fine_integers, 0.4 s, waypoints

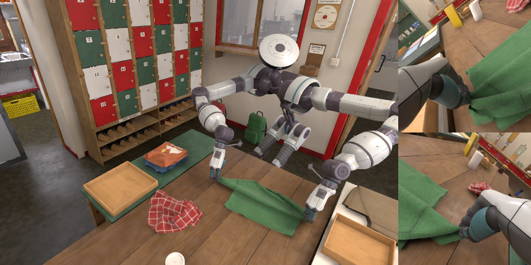R 757 220 54, -1 0 -100, 87 49 -1, 0, tips 21 47 154, 29 64 155, 6 62 155. L 555 656 55, 1 0 -100, -96 -30 0, 0, tips 21 -49 154, 30 -63 155, 6 -61 154. Base. Camera 1360 963 902, -47 -73 -51, -85 53 2
75713,22007,5382,-15773,-27100,65,0,2053,4730,15415,2911,6362,15518,620,6236,15468,55471,65620,5462,25288,-18638,107,0,2114,-4850,15414,2980,-6339,15513,636,-6097,15441,0,0,0

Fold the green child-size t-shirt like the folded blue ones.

76378,22252,5074,-15772,-27134,124,0,2293,6988,14629,2866,4848,14923,652,5669,15197,56079,66011,5166,25305,-18620,49,54,2330,-7002,14655,2880,-4837,14944,667,-5600,15179,-6,-11,-3
